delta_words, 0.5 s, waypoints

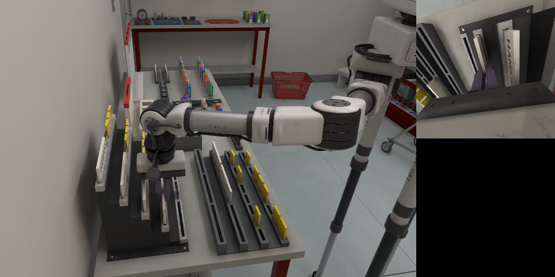R -101 546 620, -1 100 0, -99 -1 -17, 5. Base. Camera 656, 1 52 86, 100 -3 0

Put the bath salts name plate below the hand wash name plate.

R down 12 tipaway 0 open 19 B500500500
